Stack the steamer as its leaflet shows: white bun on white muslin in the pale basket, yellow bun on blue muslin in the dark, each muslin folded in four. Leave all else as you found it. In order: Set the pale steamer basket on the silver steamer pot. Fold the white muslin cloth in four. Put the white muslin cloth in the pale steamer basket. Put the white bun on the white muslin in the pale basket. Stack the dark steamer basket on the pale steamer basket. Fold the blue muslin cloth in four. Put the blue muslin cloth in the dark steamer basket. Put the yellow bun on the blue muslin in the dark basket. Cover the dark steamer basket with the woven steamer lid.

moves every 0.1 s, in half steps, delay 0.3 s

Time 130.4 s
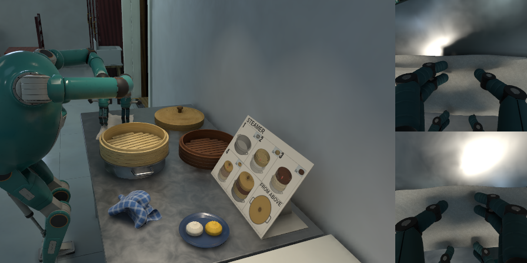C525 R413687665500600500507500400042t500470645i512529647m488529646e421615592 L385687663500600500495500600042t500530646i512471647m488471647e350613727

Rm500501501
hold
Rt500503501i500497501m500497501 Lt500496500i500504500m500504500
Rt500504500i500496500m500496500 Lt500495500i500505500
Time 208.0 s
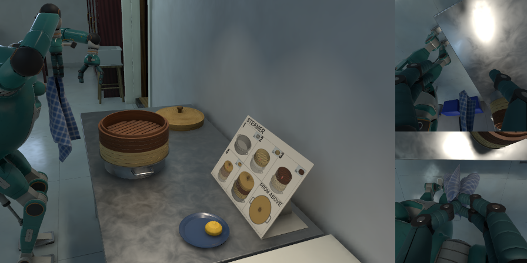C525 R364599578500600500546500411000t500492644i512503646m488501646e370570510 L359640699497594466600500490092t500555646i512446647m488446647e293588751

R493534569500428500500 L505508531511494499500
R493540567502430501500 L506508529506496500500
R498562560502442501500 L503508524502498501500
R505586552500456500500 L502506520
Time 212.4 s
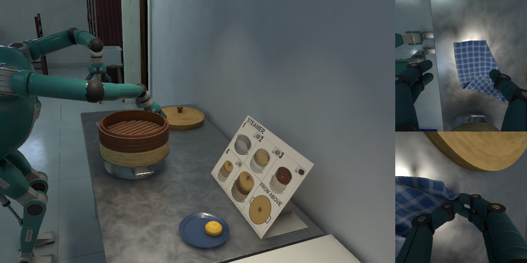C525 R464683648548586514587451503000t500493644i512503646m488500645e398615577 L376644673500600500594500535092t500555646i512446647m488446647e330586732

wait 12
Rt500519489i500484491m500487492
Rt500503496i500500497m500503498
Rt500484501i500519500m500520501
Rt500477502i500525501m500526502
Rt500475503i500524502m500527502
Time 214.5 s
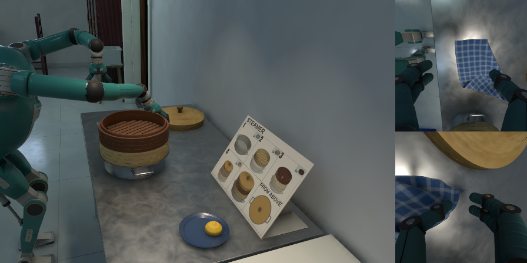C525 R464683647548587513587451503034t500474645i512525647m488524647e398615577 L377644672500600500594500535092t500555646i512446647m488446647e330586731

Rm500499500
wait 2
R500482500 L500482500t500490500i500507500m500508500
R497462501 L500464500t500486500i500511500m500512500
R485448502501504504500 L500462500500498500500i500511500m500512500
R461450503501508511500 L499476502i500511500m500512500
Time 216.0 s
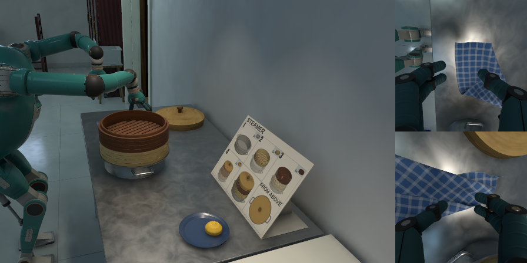C525 R434672648523597507596479481043t500469645i512530647m488529647e399608573 L376655673499600500591501541048t500534646i512468647m488469647e330591732

R440504504496514518500 L497544501500498500500t500497500i500502500m500501500
R460502502498510512500 L497530501500498500500t500502501i500497501m500497501
R481500500 Li500495501
L500504500
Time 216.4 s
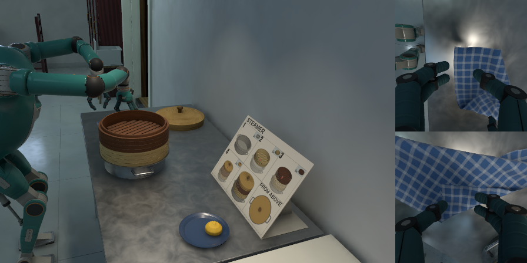C525 R414672649504600501594496467043t500469645i512530647m488529647e399609575 L375670673500600500590500544032t500525644i512475646m488476645e331598733

R499500502
hold
L500502500
L500514500
L500530500
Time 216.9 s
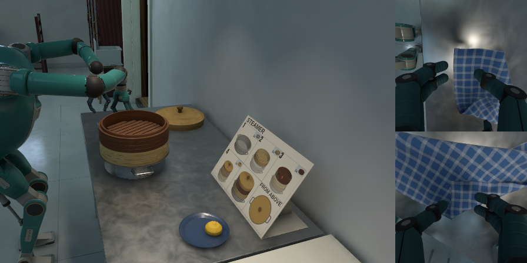C525 R410672650500600500593500464043t500469645i512530647m488529647e399610575 L375673673500600500589500545041t500530646i512471647m488471647e331600733

L500548500
L501558498
L501558498
L500548500
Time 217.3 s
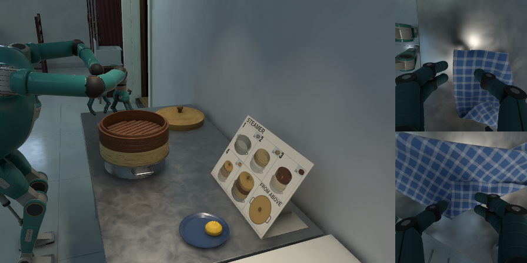C525 R410672650500600500593500464043t500469645i512530647m488529647e399610575 L375677674500600500589500545041t500530646i512471647m488471647e332602733

L500536500
L500524500
L500512500
hold
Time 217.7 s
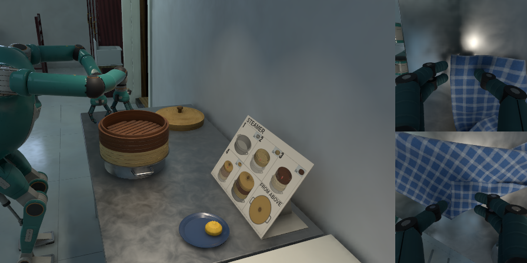C525 R410672650500600500593500464043t500469645i512530647m488529647e399610575 L375689673500600500589500545041t500530646i512471647m488471647e333609732

Lt500501500
Lt500502500
Lt500497500i500503500m500504500
Lt500496500i500504500
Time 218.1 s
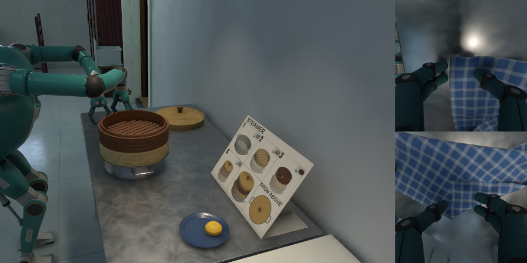C525 R410672650500600500593500464043t500469645i512530647m488529647e399610575 L375690673501600500589499545041t500529645i512471646m488471646e333611731

Lm500504500
Lt500496500i500504500m500504500
Lt500496501i500504501m500504501
hold
Lt500496500i500504500m500504500
Lt500495500i500505500m500505500
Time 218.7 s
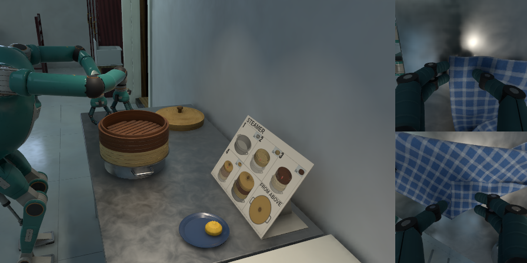C525 R410672649500600500593500464043t500469645i512530647m488529647e399610575 L375690673500600500589500545036t500527645i512474646m488474646e333611731

Li500505500m500505500
Lt500496500i500505500m500505500
Lt500496500i500505500m500505500
Li500505500m500505500
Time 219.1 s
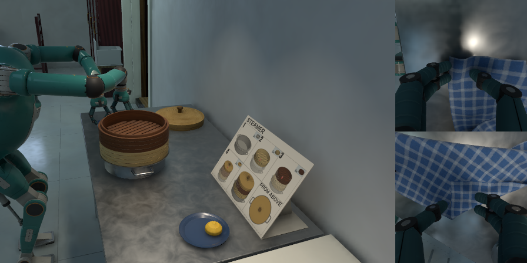C525 R410672649500600500593500464043t500469645i512530647m488529647e399610575 L375690673500600500589500545027t500521645i512477646m488477647e333611731

Lt500497501i500505500m500505500
Lt500497501i500504500m500504500
Lt500497501i500504500m500504500
Lt500497500i500504500m500504500
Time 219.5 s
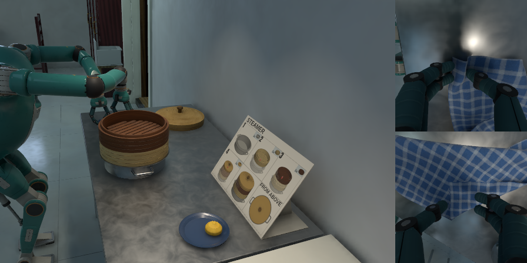C525 R410672649500600500593500464043t500469645i512530647m488529647e399610575 L375690673500600500589500545017t500516645i512482646m488482646e333611731

Lt500497500i500504500m500504500
Lt500497501i500504500m500504500
Li500504500m500504500
Lt500497501i500504500m500504500
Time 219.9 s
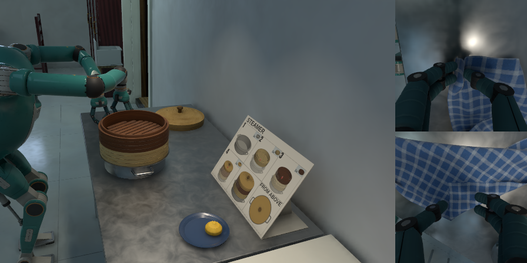C525 R410672650500600500593500464043t500469645i512530647m488529647e399610575 L375690673501600500589499545008t500511645i512487646m488486646e333611731

Lt500502501i500505500m500505500
Li500505500m500505500
Li500506500m500506500
Li500506499m500506499
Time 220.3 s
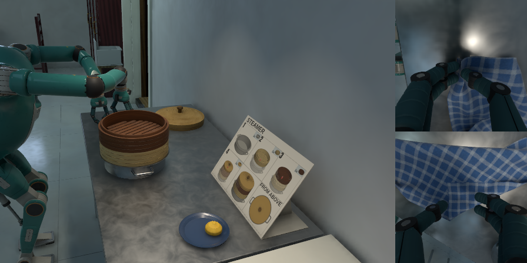C525 R410672649500600500593500464043t500469645i512530647m488529647e399610575 L375690673501600500589499545002t500508645i512489647m488489647e333611731

Li500506499m500507499
Li500507499m500507499
hold
Lt500499500i500502499m500503499
Lt500488495i500509495m500510495
Lt500478489i500517491m500518491
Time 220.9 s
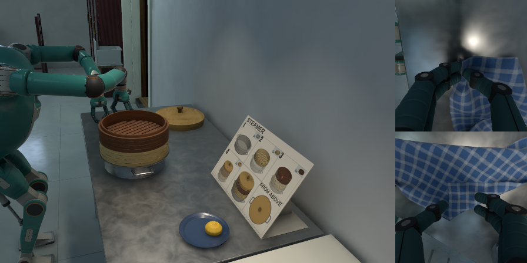C525 R410672649500600500593500464043t500469645i512530647m488529647e399610575 L375690673500600500589500545000t500511646i512494648m488493648e333611731

Lt500473484i500523487m500523487
hold
Lm500519489
Li500522488
hold
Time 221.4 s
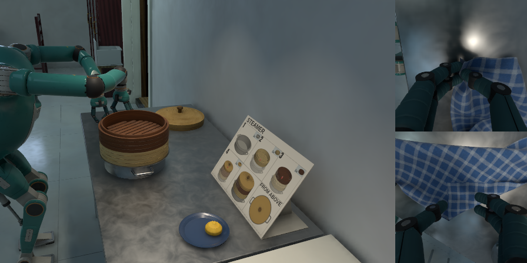C525 R410672649500600500593500464043t500469645i512530647m488529647e399610575 L375690673500600500589500545000t500508644i512494647m488497646e333611731

R500504500
R496516501499502502500
R489532503499506502500
R482548503500508500500
R479560502500508500500
R482558505500506500500
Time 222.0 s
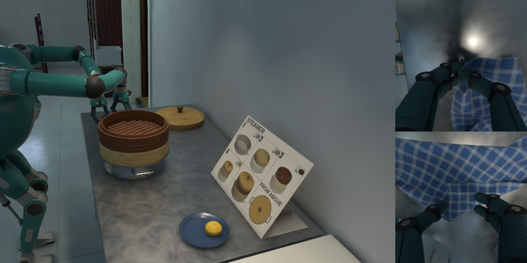C525 R409675650500600500593500463043t500469645i512530647m488529647e399610575 L375690673500600500589500545000t500507644i512495647m488497646e333611731

R486550504500504500500
R493538502
R500528500
R502514501
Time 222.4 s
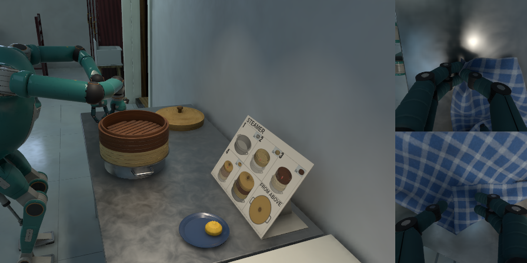C525 R405686650500600500591500458043t500469645i512530647m488529647e398617576 L375690673500600500589500545000t500507644i512495647m488497646e333611731

R500508500500500500500
hold
hold
R505508497t500504500i500496500m500495500
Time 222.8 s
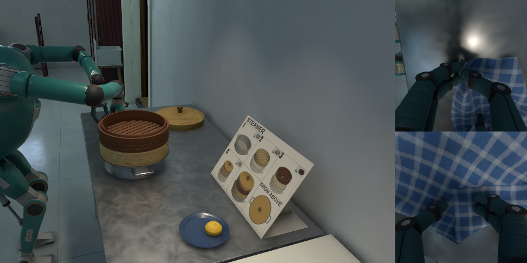C525 R404690650500600500590500457042t500470645i512529646m488529647e397620577 L375690673500600500589500545000t500507644i512495646m488497646e333611731

R510508495
R510508495i500496500m500495500
R508506494t500504500i500496500m500495500
R508506494t500504500i500496500m500496500
R510506495m500496500
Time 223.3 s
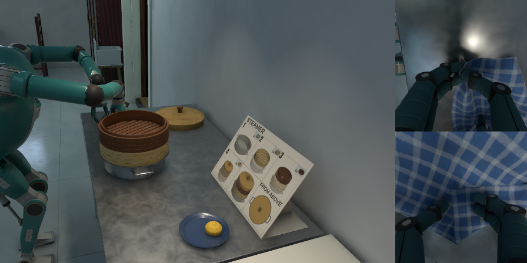C525 R405690650500600501590500457037t500472645i512526646m488525646e397619576 L375690673500600500589500545000t500507644i512495646m488497646e333611731

R510506495t500504501i500497501m500496501
R511506493i500497501m500496501
R511508493t500505500i500496500m500496500
R511508493t500501500i500495500m500495500
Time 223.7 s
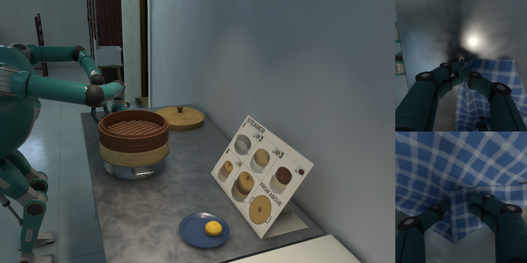C525 R407690649500600501591501458029t500475645i512521646m488520646e398619576 L375690673500600500589500545000t500507644i512495646m488497646e333611731

R513508493i500495500m500495500
R513508493i500496500m500495500
R511508493i500496500m500495500
R511508493t500503499i500496500m500495500
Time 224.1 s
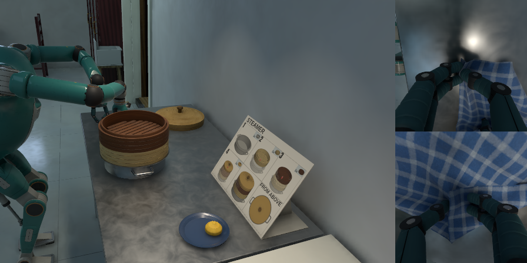C525 R408690649499600501591501458025t500475646i512517646m488516647e398619575 L375690673500600500589500545000t500507644i512495646m488497646e333611731

R511508493t500503499i500496500m500495500
R511508493t500503499i500496500m500494500
Rt500502499i500496500m500494500
R506508494i500496500m500494500
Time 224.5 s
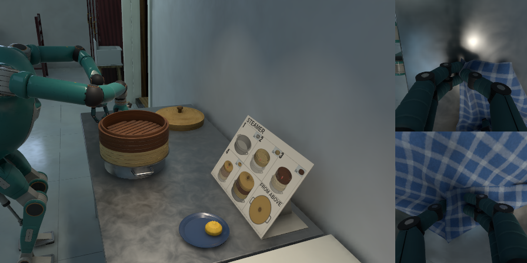C525 R409690648499600501591501458022t500471647i512512646m488510647e398619575 L375690673500600500589500545000t500507644i512495646m488497646e333611731

Rt500502499i500496500m500495500
Rt500502499i500496500
Rt500502499i500496500
Rt500501500i500496501
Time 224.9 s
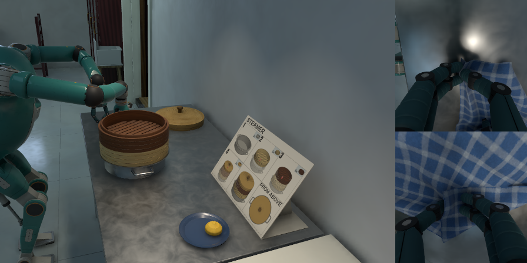C525 R410690648499600501591501457020t500468646i512507646m488503647e398619575 L375690673500600500589500545000t500507644i512495646m488497646e333611731

Rt500503499i500500499m500499499
Rt500512497i500495497m500493496
Rt500523493i500489493m500486492
Rt500530489i500483490m500482489
Rm500487492
Rt500523492i500490495
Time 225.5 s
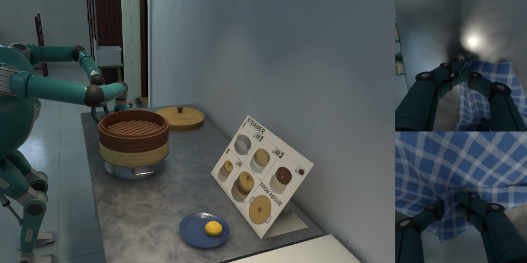C525 R410691648499600501590501457015t500467645i512501645m488498645e398619574 L375690673500600500589500545000t500507644i512495646m488497646e333611731

Rt500523492
hold
Rt500523491i500489494
Rt500524491
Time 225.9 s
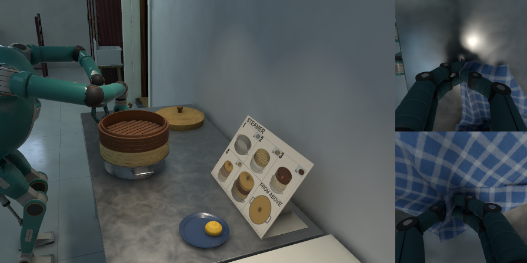C525 R410691648499600501591501458000t500476644i512494642m488491642e398619575 L376690673501600500589499545000t500507644i512495646m488497646e333611731

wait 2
R506502495t500519493i500492496m500493496
R506494495t500515495i500495497m500496497
R508490496t500512497i500497499m500497499
R508490496t500510497i500498499m500499499
R508494496t500509498i500499500m500499500
Rt500508498m500499500
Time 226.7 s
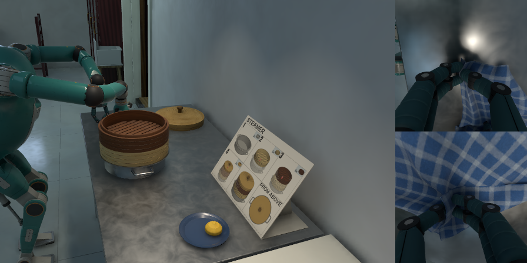C525 R410690648499600501591501458000t500476644i512493642m488491642e398619574 L376690673501600500589499545000t500507644i512495646m488497646e333611731

R507498498t500506498m500500501
Ri500499500
Rm500499499
R503500499t500505499m500499499
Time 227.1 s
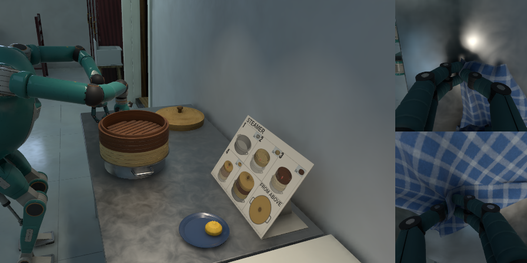C525 R411689647500600500591501457000t500478644i512494643m488493644e398618574 L376690673501600500589499545000t500507644i512495646m488497646e333611731

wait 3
Rt500503499i500501501m500501500
R505500497t500501500i500502502m500502501
R509500497i500503502m500502501
R513500493t500500499m500503501
R515498492t500501499i500502500
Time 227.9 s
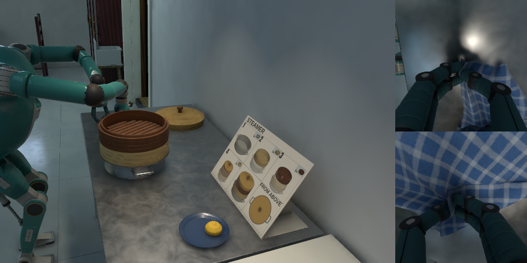C525 R411689647500600500591501457000t500477645i512494644m488494644e398618574 L376690673501600500589499545000t500507644i512495646m488497646e333611731

R518498491t500502499i500502500m500502501
R519498491
R520498490i500501501m500501501
R520496490t500506499i500501501
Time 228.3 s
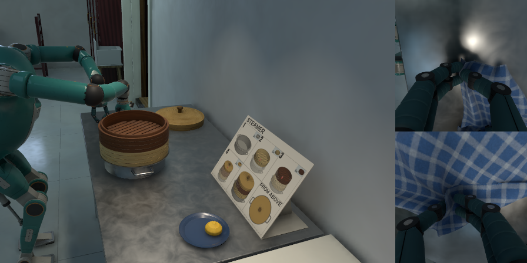C525 R412688646500600501591501458007t500473645i512497645m488497645e398618574 L376690673501600500589499545000t500507644i512495646m488497646e333611731

R520496490
R515498492
R509498497
hold
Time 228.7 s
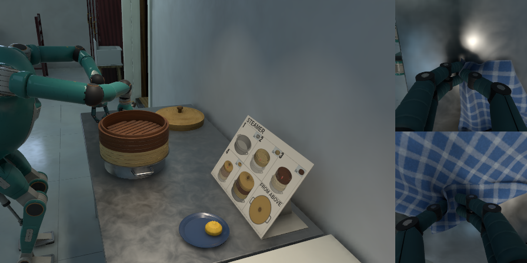C525 R416688644500600500590500457008t500473645i512498646m488498646e398618573 L376690673501600500589499545000t500507644i512495646m488497646e333611731

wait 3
Rt500507499i500496498m500496498
Rt500516495i500489494m500489494
Rt500524490i500483490m500483490
Rt500522489i500485490m500485490
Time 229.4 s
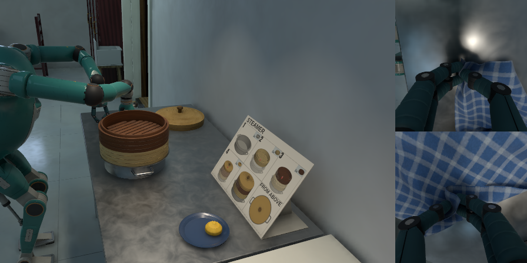C525 R418687644500600500590500457006t500475645i512498646m488498646e398617572 L376690673500600500589500545000t500507644i512495646m488497646e333611731

Rt500521490
Ri500488492
Rm500485491
hold
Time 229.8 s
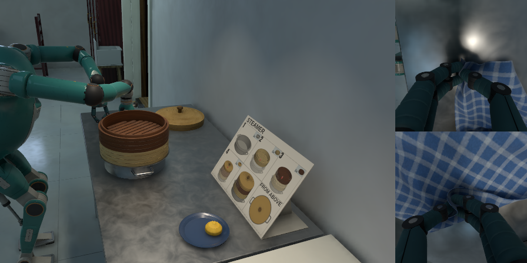C525 R418687644500600500590500457000t500483643i512493643m488495644e398617572 L376690673500600500589500545000t500507644i512495646m488497646e333611731

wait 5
R500480500 L497490503e499486504
R500456500500504500500 L496466505e496472505
R495432494500520500500 L496434505t500477487
R488422486500538500500 L492414506
R481424481500552500500 L489412509
R479428479499560502500 L489416509499502502500
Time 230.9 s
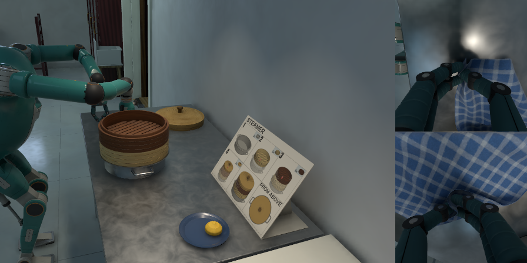C525 R418683644500600500590500456000t500484643i512492643m488495644e399615572 L375687674500600500589500545000t500507644i512496646m488497646e333608732

R478430478499562502500 L488420511
R476432478499564502500 L486422510500502500500
R472428476500564500500 L482422509e479452508
R466426475500564500500e498454474 L481422507500502500500
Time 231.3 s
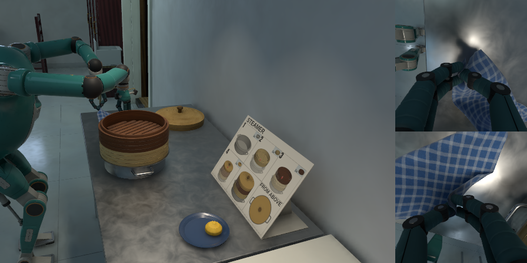C525 R414666640500600500568500427000t500484643i512492643m488495644e400606566 L373668675500600500590500544000t500507644i512496646m488497646e329598735

R464422474499564502500e495450475 L479420506499502502500
R462422473499564502500 L477420505499502502500
R458422472499562502500 L477422505
R455424471499562502500 L474426504502502501500
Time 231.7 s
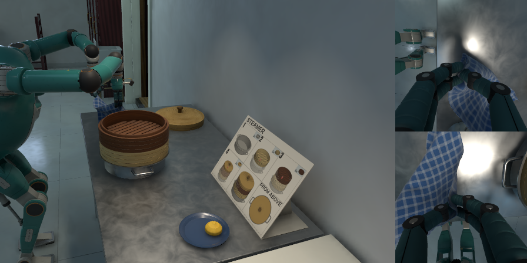C525 R408650634501600501526500404000t500484643i512492643m488495644e400597560 L369650677501600500590499543000t500507644i512496646m488497646e324588737

R450426472499564502500 L470428503
R446430470499564502500 L468430501499502502500
R443436469499564502500 L466434500499502502500
R439438468499564502500 L465438499499502502500
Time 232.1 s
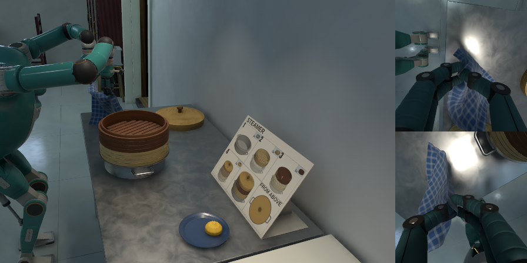C525 R399632628500600500479500402000t500484643i512492643m488495644e398587554 L364632678501600500591500542000t500507644i512496646m488497646e319579738

R433440466496564505500e478450476 L459442496499502504500e489488501
R427444464495562509500e477450480 L454446494497502510500e478470497
R425456466491554514500e480462483 L449458490495502515500
R426470468490544520500e485474487 L445468487494500519500
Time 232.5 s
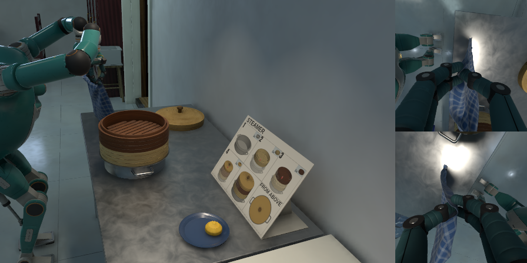C525 R386618621500600500435500424000t500485643i512492643m488495644e394578549 L356618678500600500592500540000t500507644i512496646m488497646e313573739

R443482476490532520500 L455480490494500519500
R461490484493520515500 L471488493493500515500
R480496491495510509500 L485498495
hold
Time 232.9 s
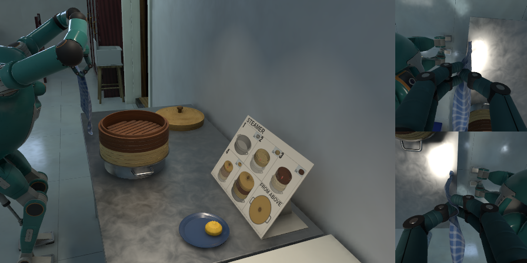C525 R370608613491600496411490456000t500485643i512492643m488494644e390569544 L344608676490599496592510539000t500507644i512496646m488497646e309568738

L500500500
hold
hold
hold
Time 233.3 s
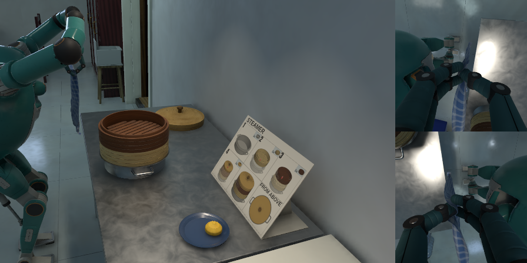C525 R364606610484598494408483465000t500485643i512492643m488494644e389567543 L340606675484599494591517538000t500507644i512496646m488497646e308568739

hold
hold
hold
hold
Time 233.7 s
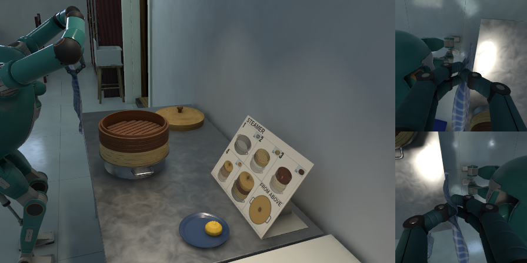C525 R364606611484598493408482465000t500485643i512492643m488494644e389568544 L340606675484599494591517538000t500507644i512496646m488497646e309568739

hold
hold
hold
hold
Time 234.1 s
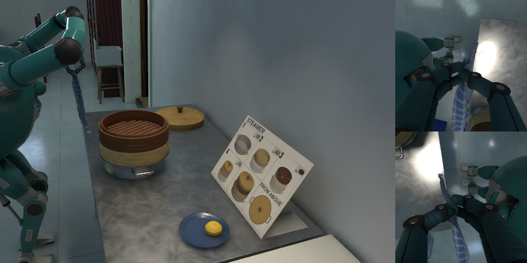C525 R364606611484598493408482465000t500485643i512492643m488494644e389568544 L340606675484599494591517538000t500507644i512496646m488497646e309568739

hold
hold
hold
hold
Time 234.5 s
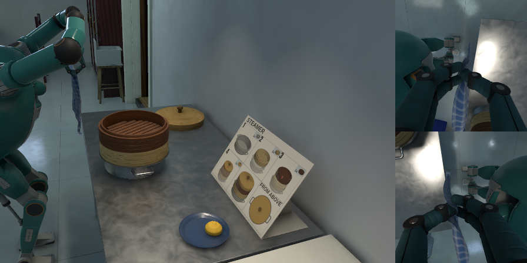C525 R364606611484598493408482465000t500485643i512492643m488494644e389568544 L340606675484599494591517538000t500507644i512496646m488497646e309568739

hold
hold
hold
hold
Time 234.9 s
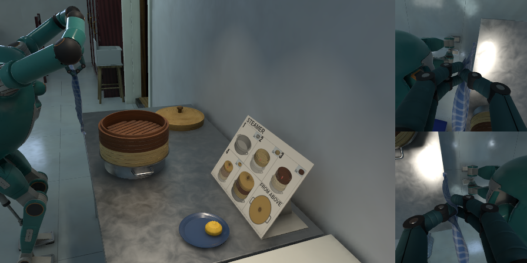C525 R364606611484598493408482465000t500485643i512492643m488494644e389568544 L340606675484599494591517538000t500507644i512496646m488497646e309568739

hold
hold
hold
hold
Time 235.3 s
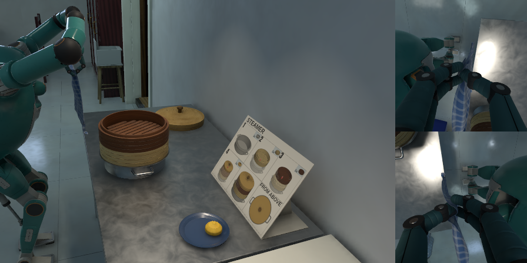C525 R364606611484598493408482465000t500485643i512492643m488494644e389568544 L340606675484599494591517538000t500507644i512496646m488497646e309568739

hold
hold
hold
R500520500 L500520500
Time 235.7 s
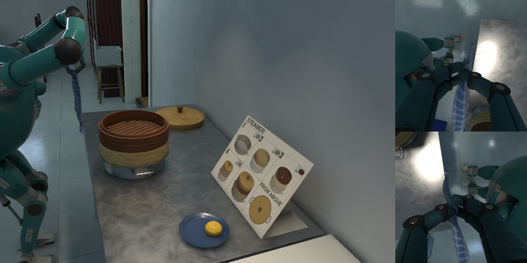C525 R364606611484598493408482465000t500485643i512492643m488494644e389568544 L340606675484599494591517538000t500507644i512496646m488497646e309568739

R502544501 L502544501
R504570501 L505568504
R504586501 L505586504
R504598499 L505600504
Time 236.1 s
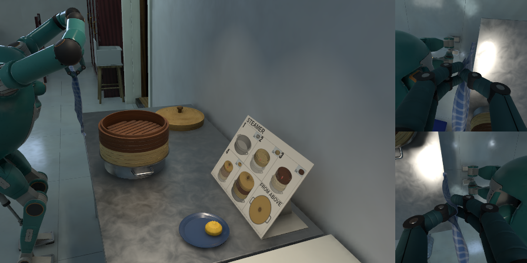C525 R364609611484598493408482465000t500485643i512492643m488494644e389568543 L340609675484599494591517538000t500507644i512496646m488497646e309568739

R504604499 L505604504500502500500
R503606499e512544495 L507604504e507526504
R504606499501500498500e511544497 L509604505e512544510
R512604502501500496500e512548502 L512602508501500496500e516560509
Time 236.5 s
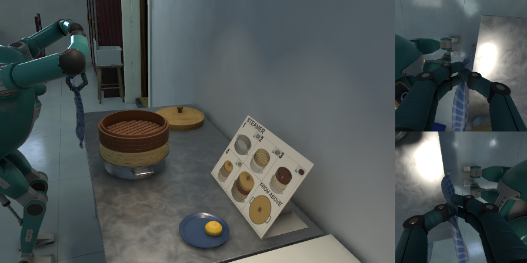C525 R365629611483598493408482465000t500485643i512492643m488494644e393577542 L341629676484598494591518538000t500507644i512496646m488497646e310576742

R519606506502502494500 L520604510502500494500e515556507
R534596511504502489500 L533594515504500489500
R546592514504500487500 L543592518504500487500
R555586517507500483500 L554586521505500485500
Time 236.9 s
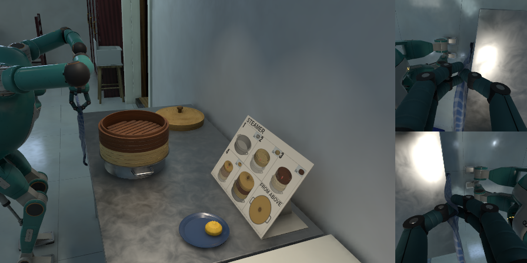C525 R367653611484599494408483465000t500485643i512492643m488494644e396588543 L344653677484599494591516538000t500507644i512496646m488497646e313587743

R566576523508500482500 L566578525506500481500
R578560527506500481500 L576562530509500480500
R589542530506500481500 L588544534508500482500e520518490
R596524535506500481500e505508518 L595524536506498481500
